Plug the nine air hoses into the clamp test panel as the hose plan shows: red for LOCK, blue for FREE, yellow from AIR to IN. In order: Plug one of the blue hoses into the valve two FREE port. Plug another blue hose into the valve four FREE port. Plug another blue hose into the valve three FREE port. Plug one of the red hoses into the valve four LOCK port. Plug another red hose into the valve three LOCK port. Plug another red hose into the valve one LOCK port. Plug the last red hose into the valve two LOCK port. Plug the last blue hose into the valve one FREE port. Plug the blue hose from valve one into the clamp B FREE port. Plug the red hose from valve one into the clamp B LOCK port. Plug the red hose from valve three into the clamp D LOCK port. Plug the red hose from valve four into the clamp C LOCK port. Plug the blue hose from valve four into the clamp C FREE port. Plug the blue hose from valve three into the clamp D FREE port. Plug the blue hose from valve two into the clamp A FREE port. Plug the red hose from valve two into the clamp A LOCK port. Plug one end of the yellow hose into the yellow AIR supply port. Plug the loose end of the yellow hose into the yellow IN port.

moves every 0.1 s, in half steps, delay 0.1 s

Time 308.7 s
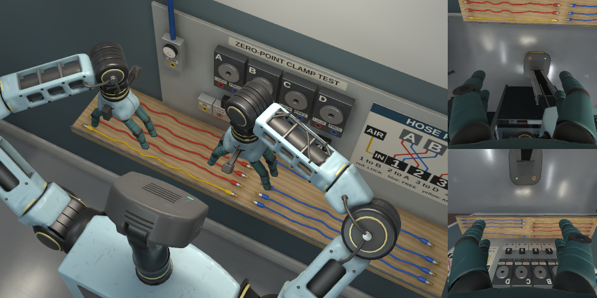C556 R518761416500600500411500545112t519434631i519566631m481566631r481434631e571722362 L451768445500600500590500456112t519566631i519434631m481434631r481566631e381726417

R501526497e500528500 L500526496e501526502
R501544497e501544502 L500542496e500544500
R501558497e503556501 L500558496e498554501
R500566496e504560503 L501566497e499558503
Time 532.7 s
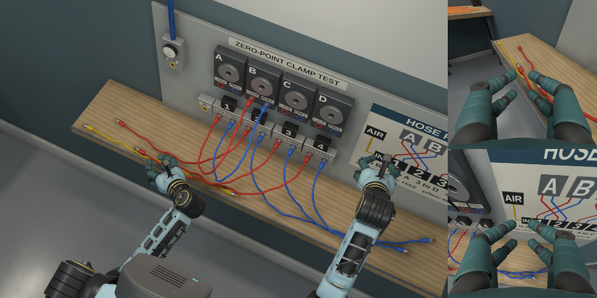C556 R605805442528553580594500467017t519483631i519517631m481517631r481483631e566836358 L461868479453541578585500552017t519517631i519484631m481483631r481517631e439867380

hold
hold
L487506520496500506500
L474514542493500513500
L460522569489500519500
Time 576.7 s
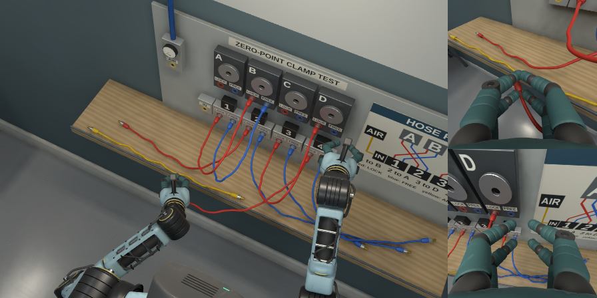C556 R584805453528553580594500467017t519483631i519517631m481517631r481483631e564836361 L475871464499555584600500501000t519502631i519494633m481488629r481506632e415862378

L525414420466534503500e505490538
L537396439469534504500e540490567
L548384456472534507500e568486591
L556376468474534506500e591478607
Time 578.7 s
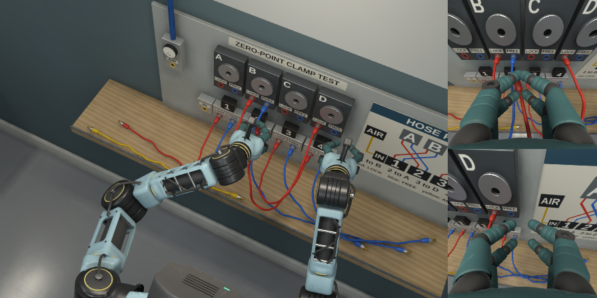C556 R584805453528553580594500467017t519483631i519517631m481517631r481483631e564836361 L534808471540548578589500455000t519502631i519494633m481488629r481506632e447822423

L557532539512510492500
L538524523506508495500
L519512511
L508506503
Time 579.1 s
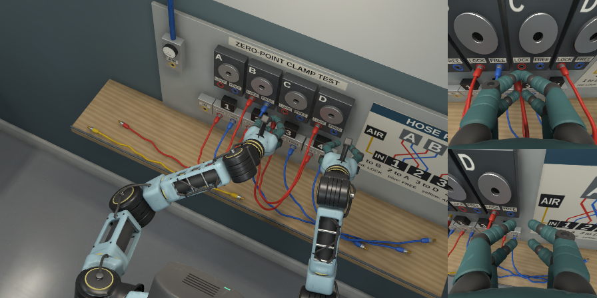C556 R584805453528553580594500467017t519483631i519517631m481517631r481483631e564836361 L543813477545541579587500450000t519502631i519494633m481488629r481506632e451825422

L502500499502502499500
hold
hold
hold
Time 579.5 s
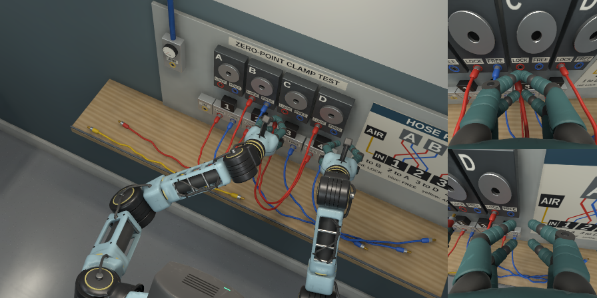C556 R584805453528553580594500467017t519483631i519517631m481517631r481483631e564836361 L544813478546540579586500450000t519502631i519494633m481488629r481506632e451825421

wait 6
L499500498500502500500
L502498504498510501500e491492504
L505498511496522502500
L507496514495530503500
L508496516495532503500
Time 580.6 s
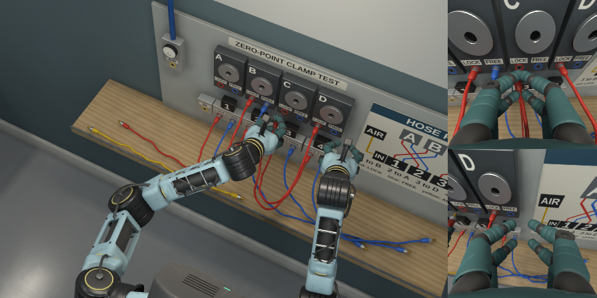C556 R584805453528553580594500467017t519483631i519517631m481517631r481483631e564836361 L545813478550541576584500446000t519502631i519494633m481488629r481506632e450824422

L505494511496524502500
hold
hold
hold
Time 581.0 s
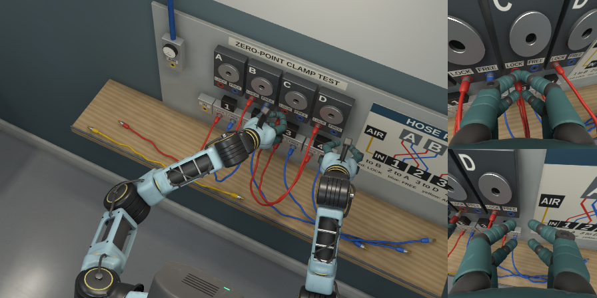C556 R584805453528553580594500467017t519483631i519517631m481517631r481483631e564836361 L546813481559544568575499434000t519502631i519494633m481488629r481506632e448823423

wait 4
L500500496
L503500496
L504498500
L504498504
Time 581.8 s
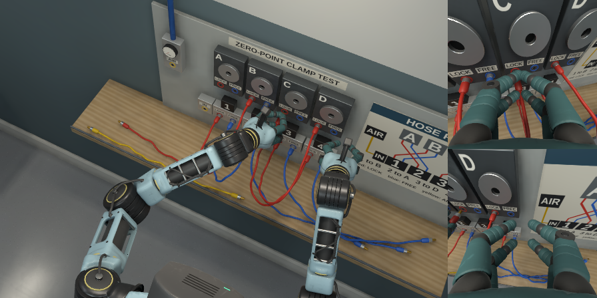C556 R584805453528553580594500467017t519483631i519517631m481517631r481483631e564836361 L546813481560544567575499434000t519502631i519494633m481488629r481506632e448823423

L506498508
L504498509
L504498509
L504498507
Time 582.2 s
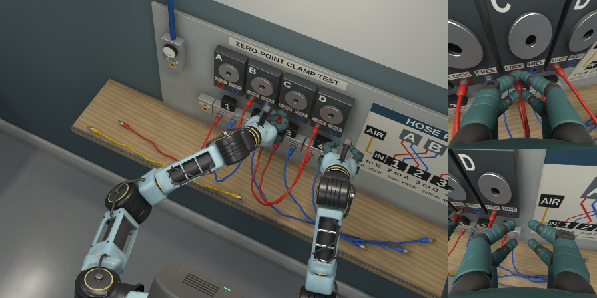C556 R584805453528553580594500467017t519483631i519517631m481517631r481483631e564836361 L547813482560544567575499434000t519502631i519494633m481488629r481506632e449822423

L504498504
hold
hold
hold
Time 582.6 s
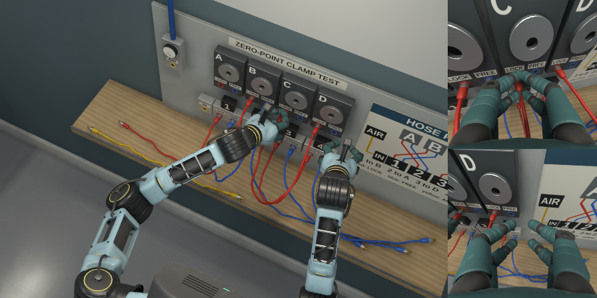C556 R584805452528553580594500467017t519483631i519517631m481517631r481483631e564836361 L548813483560544567575499434000t519502631i519494633m481489629r481506632e450822423

hold
L504502509
L506502517
L509502522
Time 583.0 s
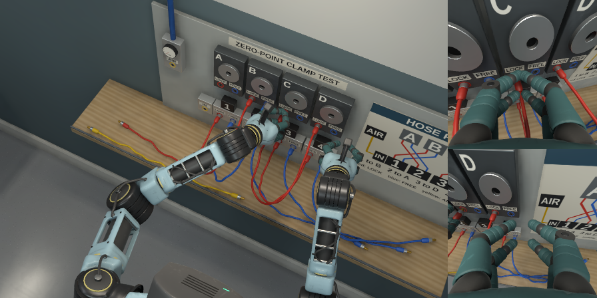C556 R584805453528553580594500467017t519483631i519517631m481517631r481483631e564836361 L548813484560544567575499434000t519502631i519494633m481489629r481506632e450822423

L511502526t500470478i500546458m500537473r500459463
L511502526t500473481i500543465m500533478r500462469
L512504528t500476485i500539471m500528483r500466475
Lt500480488i500534477m500523488r500471481
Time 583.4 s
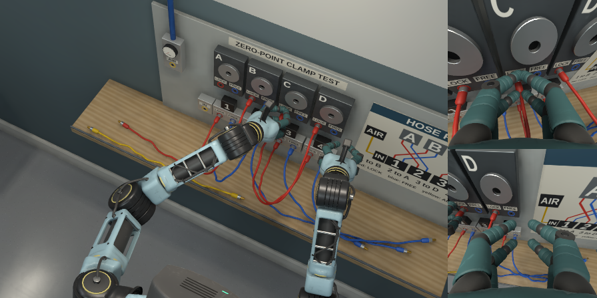C556 R584805452528553580594500467017t519483631i519517631m481517631r481483631e564836362 L548813485560544567575499434000t519502631i519494633m481488629r481506632e452821423

L509506518t500483491i500529483m500518492r500476486
L504502507t500487493i500523487m500512495r500482490
L498500496t500491496i500517492m500506498r500488494
L496500488t500492497i500515493m500504499r500490496e483504502
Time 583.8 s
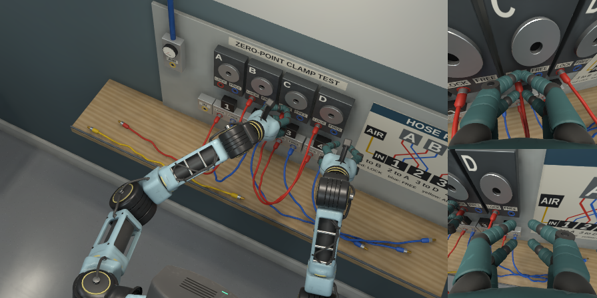C556 R584805452528553580594500467017t519483631i519517631m481517631r481483631e564836362 L549813486559545567575499434000t519503632i519493634m481488629r481506631e453821423

L494498483
L494498483t500491496
hold
Lt500490495i500517492m500506498r500489494
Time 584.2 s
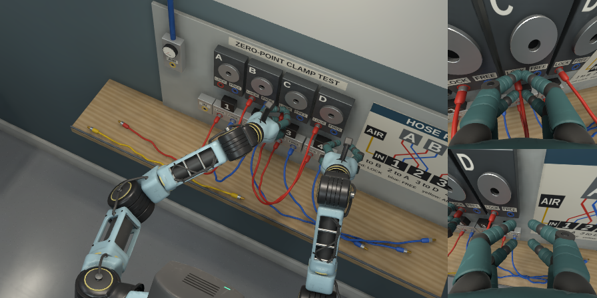C556 R585806453528553580594500467017t519483631i519517631m481517631r481483631e565836362 L548813485560544567575499434000t519504632i519493634m481487630r481506632e451821423

Lt500489495i500518491m500508497r500488494
Lt500488494i500519490m500509496r500487493
Li500521489m500511496r500485492
Lt500487493i500522488m500512495r500484491
Lt500486493i500523488m500513495r500483491
Li500524487m500514494r500482490
Lt500485492i500526486m500516493r500481489
Lt500484492i500527485m500517493r500479488
Lt500483491i500528484m500518492r500478487
Li500529482m500519491r500477486
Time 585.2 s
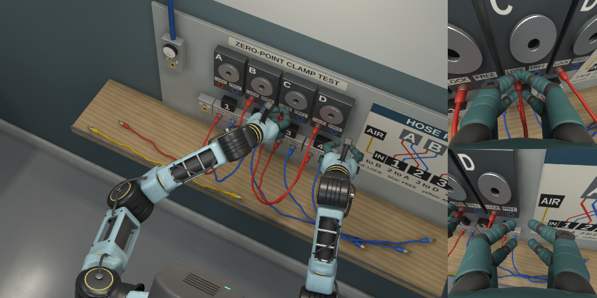C556 R585806453528553580594500467017t519483631i519517631m481517631r481483631e564836362 L548813485560543567575500434000t519503632i519493634m481487630r481505632e450821423

Lt500482490i500530482m500520490r500476485
Lt500481489i500531480m500521489r500475484
Li500532480m500523489r500474484
Lt500480488i500533478m500524488r500473482
Lt500479488i500534477m500525487r500472481
Lt500479487i500535476m500526486r500471480
Lt500478487i500536475m500527485r500470479
Lt500477486i500537474m500528484r500469478
Lt500477485i500538472m500529483r500468477
Lt500476485i500539472m500530483r500467476
Lt500475484i500540470m500531482r500467475
Li500541469m500532481r500466474
Lt500474483i500542468m500533480r500465473
Lt500474482i500542466m500533478r500464471
Lt500473481i500543465m500534477r500463470
Li500544464m500535477r500463469
Lt500472480i500545462m500536475r500462467
Li500545461m500537474r500461467
Lt500471479i500546459m500537473r500461465
Lt500471478i500546458m500538472r500460464
Lt500470478i500547457m500539471r500459463
Lt500470477i500548456m500540470r500459462
Lt500469477i500548455m500540469r500458461
Lt500469476i500549453m500541468r500458459
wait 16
R506506490502502499500 L497496495i500548455r500458460
R516518483502506499500 L498496496t500477483i500541466m500534477r500465471
R534540470504512498500 L501496497t500496495i500517487m500516493r500488490
R548560458504516498500 L501498497t500512500i500494497m500499501r500508499
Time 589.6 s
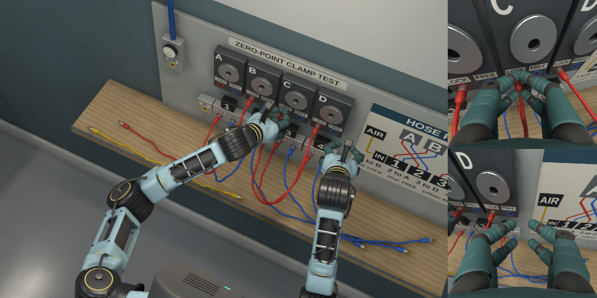C556 R585806452529553580594500466017t519483631i519517631m481517631r481483631e565838361 L548813485560543567575500434000t519501630i519493634m481487630r481505631e450821423

R561576447505522497500e514564439 L501498497t500514501i500490498m500496502r500512500
R567586442505524497500 Lm500494502r500512500
R571590440505526497500 L498494496m500495501r500509500
R574592441505526497500 L498488496m500498500r500503500
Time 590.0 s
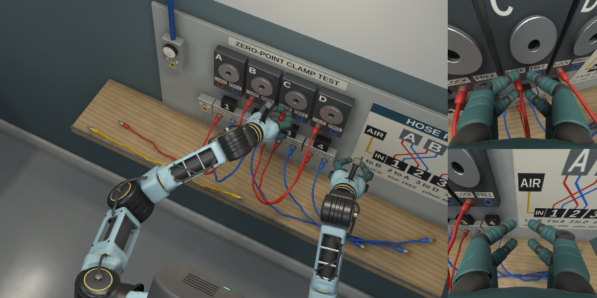C556 R594817445538550578590500456017t519483631i519517631m481517631r481483631e566847352 L548813485560544567575500434012t519515631i519487631m481485631r481514631e450821423

R572592442504526496500 L493478495498500501500
R571592440504526496500 L487470491496500502500m500501500r500499500
R571590440504526496500 L469470495490498507500r500499500
R571590440504526496500e496540428 L450472503483496515500
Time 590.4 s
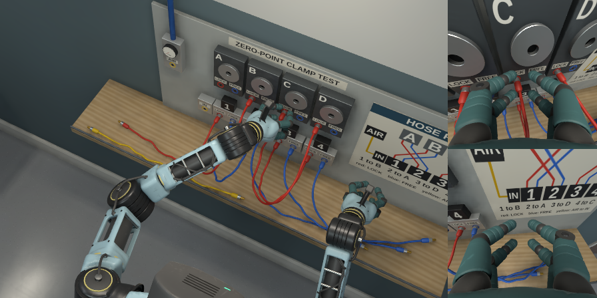C556 R607833436549547573583500444017t519483631i519517631m481517631r481483631e566857339 L548810484560544567575499434017t519517631i519484631m481483631r481518631e451820423

R571590440504526496500e497534430 L430478512476494523500
R571592440504526496500 L416486519472492525500
R571592440504526496500 L400490523477492521500
R571590440504526496500 L388490522486490512500
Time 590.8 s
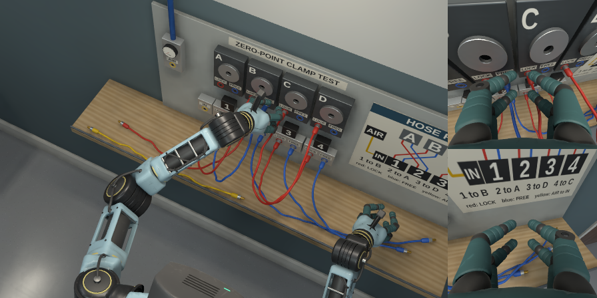C556 R619847426560544567574500433017t519483631i519517631m481517631r481483631e565864327 L538807486553557563577500436017t519517631i519484631m481483631r481517631e449815425

R567586442504524494500 L380490519503490501500e413510501
R561580447502522495500 L379492518513490491500
R548564458503518496500 L397494513519492488500
R534546470501514497500 L424496509516494488500
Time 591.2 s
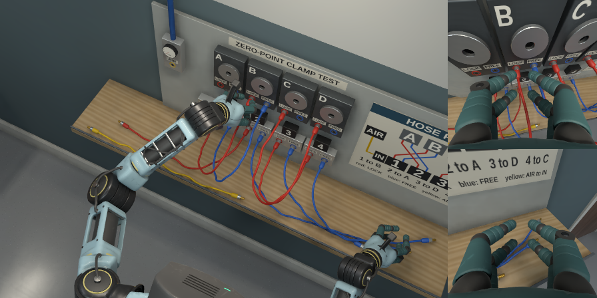C556 R631862417570541559565500424017t519483631i519517631m481517631r481483631e562867319 L520806489548560564580500440017t519517631i519484631m481483631r481517631e437815425

R520526481502508499500 L457496503
R511514490
L495498498
R501500497
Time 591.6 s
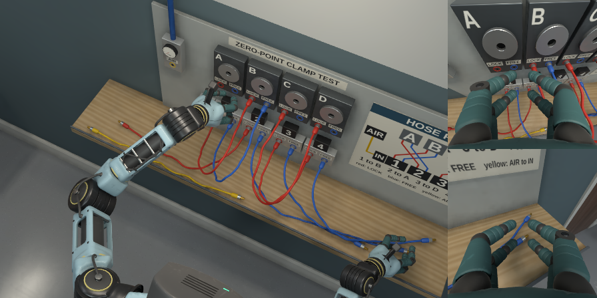C556 R635868413574539555560500420017t519483631i519517631m481517631r481483631e561868317 L510805491549553569582500442017t519517631i519484631m481483631r481517631e427818423

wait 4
R499498498
R497498499
hold
hold
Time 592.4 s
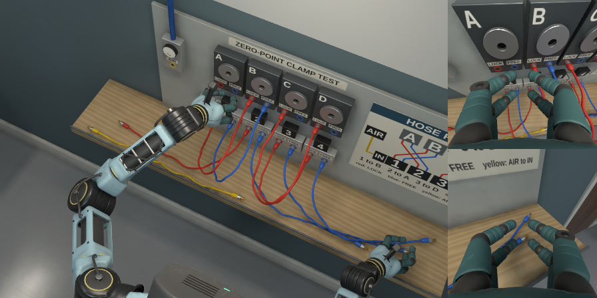C556 R635868413574539555560500420017t519483631i519517631m481517631r481483631e561868317 L510805491549553569582500442017t519517631i519484631m481483631r481517631e427818423

R499498498
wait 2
R519508511
R537520524e527486527
R559532542498500501500e542476544
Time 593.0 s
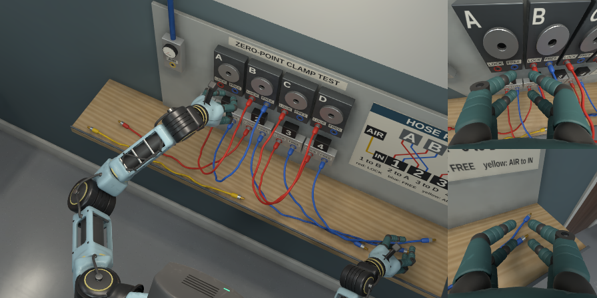C556 R635868413574539555560500420017t519483631i519517631m481517631r481483631e561868317 L510805491549553569582500442017t519517631i519484631m481483631r481517631e427818423

R572538551e548468556
R576532554499500503500e549464563
R569526548e545462560
R551522535
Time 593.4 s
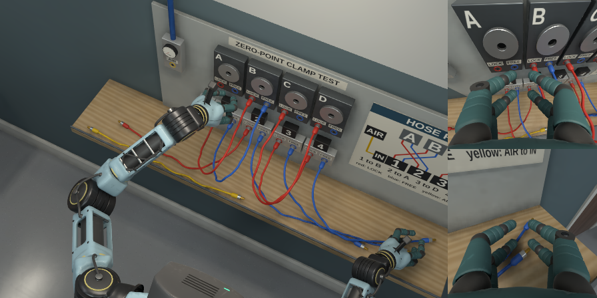C556 R646874421574540554560500420017t519483631i519517631m481517631r481483631e568863325 L510805491549553569582500442017t519517631i519484631m481483631r481517631e426818423

R530522521
R515522508
R505520502
hold
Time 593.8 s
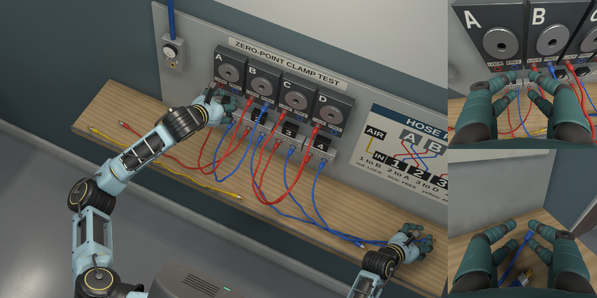C556 R653878426573541555560500420017t519483631i519517631m481517631r481483631e572860331 L510805491549553569582500442017t519517631i519484631m481483631r481517631e426818423

R499506498
hold
Rt500504500i500495500m500495500r500505500
hold
Rt500504500i500495500
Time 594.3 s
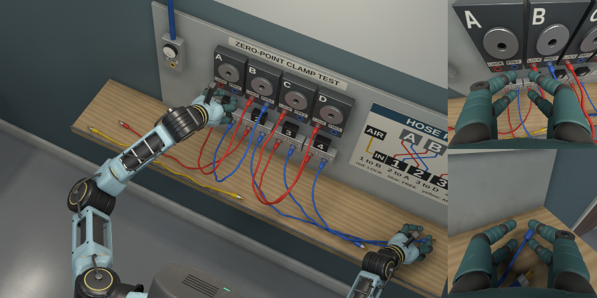C556 R653879426573541555560500420016t519484631i519516631m481517631r481484631e572859331 L510805491549553569582500442017t519517631i519484631m481483631r481517631e426818423

Rt500504500i500495500m500495500r500505500
Rt500504500i500495500m500495500r500505500
Rt500504500i500495500m500494500r500505500
Rt500504500i500495500m500493499r500506500
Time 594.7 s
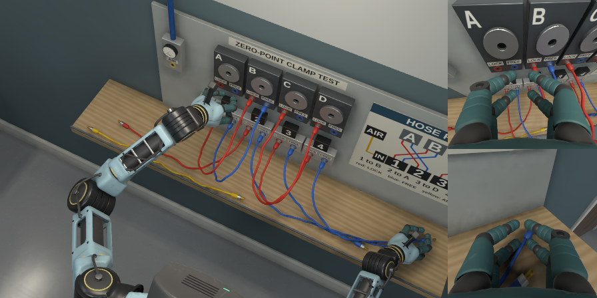C556 R653879426573541555560500420004t519489631i519510631m481513632r481489631e572859331 L510805491549553569582500442017t519517631i519484631m481483631r481517631e426818423

Rt500504500i500495500m500493499r500506499
Rt500504500i500495500m500492499r500507499
R500504500500500500500t500505500i500494500m500491499r500507499
Rt500506500m500495498r500502499
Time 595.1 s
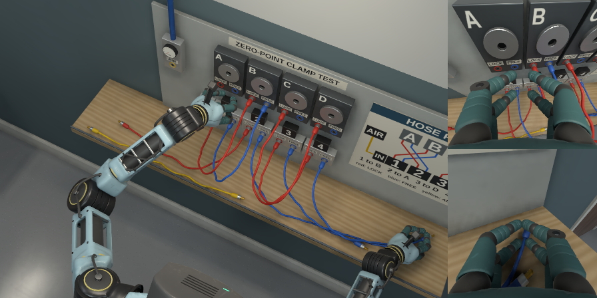C556 R653879426573541555560500420000t519493631i519506632m481512633r481492632e572859331 L510805491549553569582500442017t519517631i519484631m481483631r481517631e426818423

Rt500507500
R502504499t500507497i500489495m500486494r500511495
Rt500517490i500473484m500470485r500527486
Rt500527481i500459468m500456470r500541471
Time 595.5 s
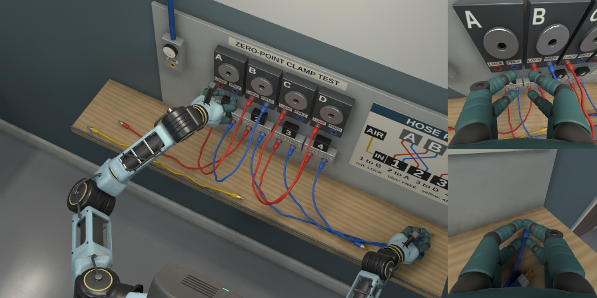C556 R653879426574540554560500420000t519495633i519507634m481512633r481492632e572859332 L510805491549553569582500442017t519517631i519484631m481483631r481517631e427818423

R499502498t500533474i500453454m500449456r500547457
R498498496
R496492497t500531476i500453454
R489476496t500530477
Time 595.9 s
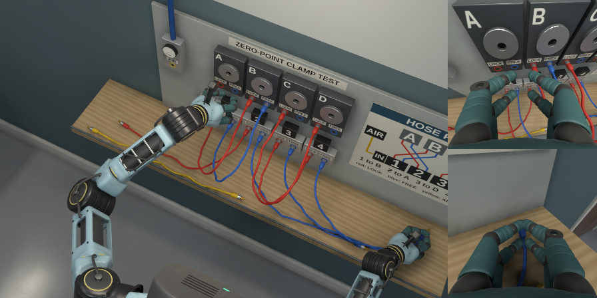C556 R653879426573540554560500420000t519497630i519506633m481511633r481494632e572859331 L510805491549553569582500442017t519517631i519484631m481483631r481517631e426818423

R479458499
R461434506
R445418516500498500500
R430404526e483498520
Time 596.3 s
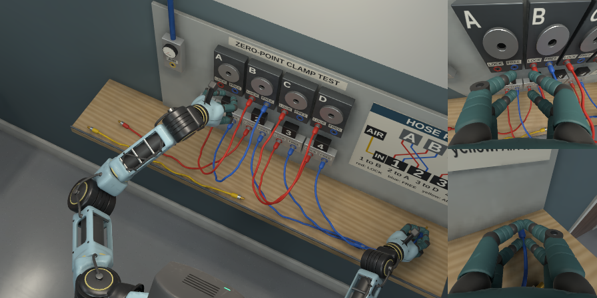C556 R650874427573541554560500420000t519497630i519506633m481511633r481494632e570860331 L510805491549553569582500442017t519517631i519484631m481483631r481517631e426818423

R423398529502496499500
R419394531
R419394529
R419394529501498497500
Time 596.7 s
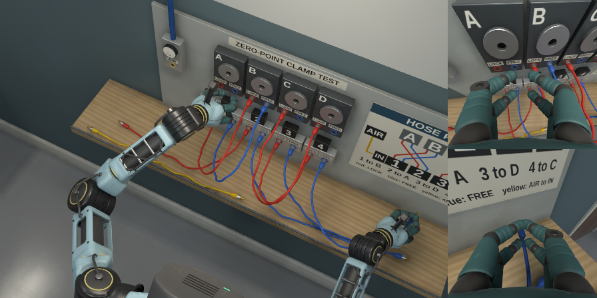C556 R639858431572540556561500421000t519497630i519506633m481511633r481494632e567860334 L510805491549553569582500442017t519517631i519484631m481483631r481517631e426818423

R419394529e482478549
R419394529500496500500
R419394529500496500500
R415402531500494500500
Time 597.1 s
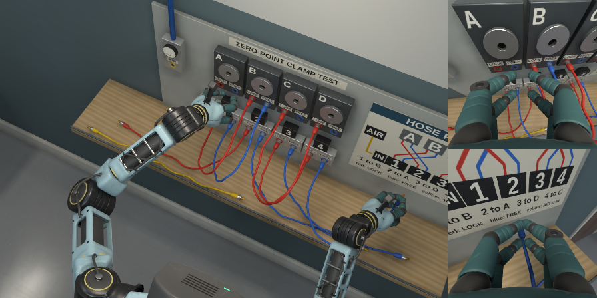C556 R625841436572540557562500421000t519497630i519506633m481511633r481494632e563857342 L510805491549553569582500442017t519517631i519484631m481483631r481517631e426818423

R408410535500494500500
R401422538500492500500
R393430542498490501500e469460549
R391438545499488503500e474458546
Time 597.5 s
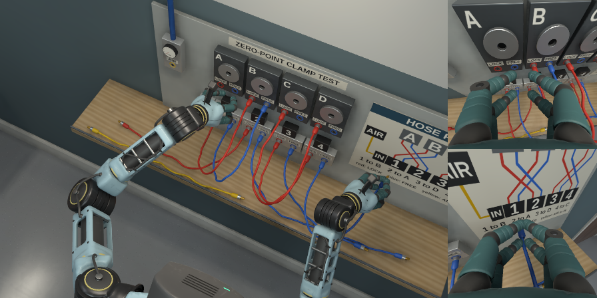C556 R611826442570540559564500424000t519497630i519506633m481511633r481494632e559851351 L510805491549553569582500442017t519517631i519484631m481483631r481517631e427818423

R388440544499486503500e488454544
R388442544499486503500e493450544
R388442544499486503500e499444543
R388442544499486503500e502438544
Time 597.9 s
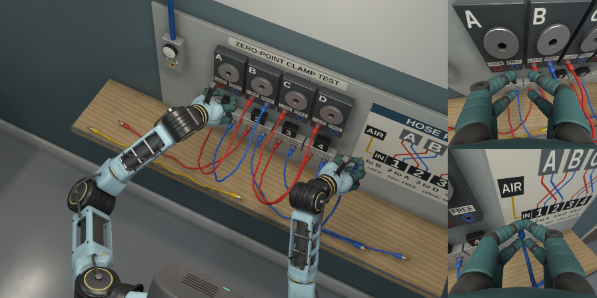C556 R592816450566541563569500428000t519497630i519506633m481511633r481494632e556845358 L510805491549553569582500442017t519517631i519484631m481483631r481517631e426818423

R386444545499486503500e509428545
R388452544499486503500e504428540
R391466545498486501500e498430537
R394490548500484500500e488448526
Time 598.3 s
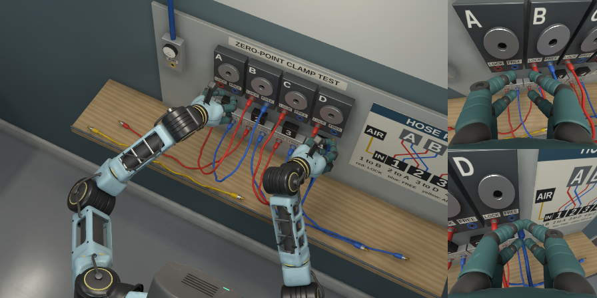C556 R573807458561542567574500433000t519497630i519506633m481511633r481494632e556834365 L510805491549553569582500442017t519517631i519484631m481483631r481517631e426818423

R402512551502484499500e487460520
R424530553504486500500e487472513
R448538553504488500500
R474534542503490501500
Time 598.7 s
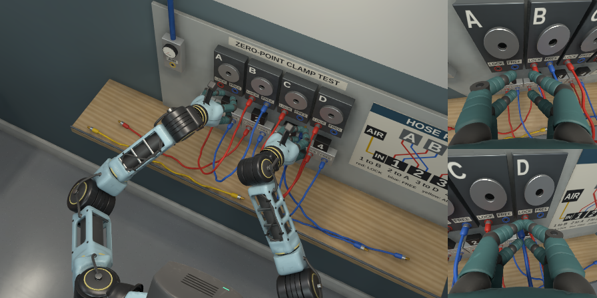C556 R557807467556541572579499439000t519497630i519506633m481511633r481494632e554826369 L510805491549553569582500442017t519517631i519484631m481483631r481517631e426818423

R488526530
hold
hold
R502502499
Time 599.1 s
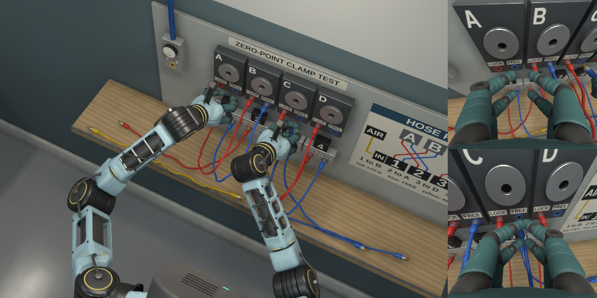C556 R553812473553541574581500442000t519497630i519506633m481511633r481494632e552824370 L510805491549553569582500442017t519517631i519484631m481483631r481517631e427818423

hold
hold
hold
hold
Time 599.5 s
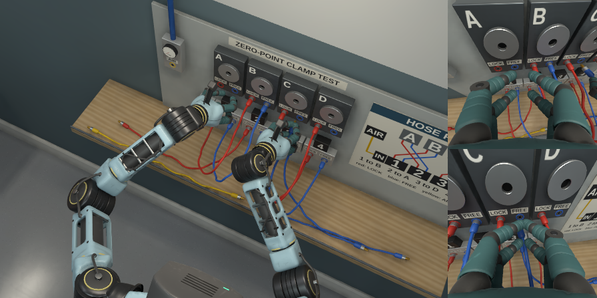C556 R553813474553541574582500442000t519497630i519506633m481511633r481494632e552825370 L510805491549553569582500442017t519517631i519484631m481483631r481517631e426818423

hold
R502498495
hold
hold
R503498496
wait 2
R504498500505512497500
